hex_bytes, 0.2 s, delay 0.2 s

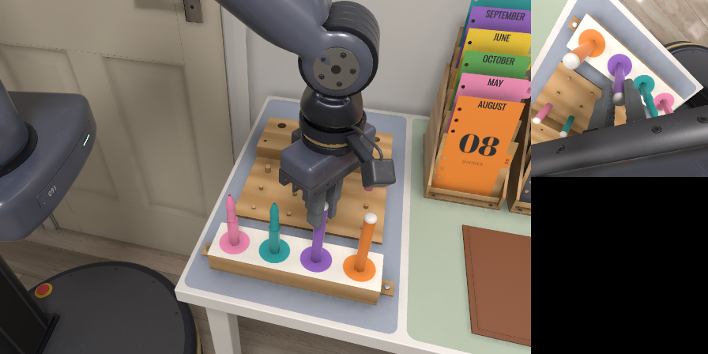R 66 407 365, 0 100 -1, -74 -1 -67, 15. Base. Camera 537, -1 69 73, 100 2 0

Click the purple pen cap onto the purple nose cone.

8017FE812800800800BA8800800800
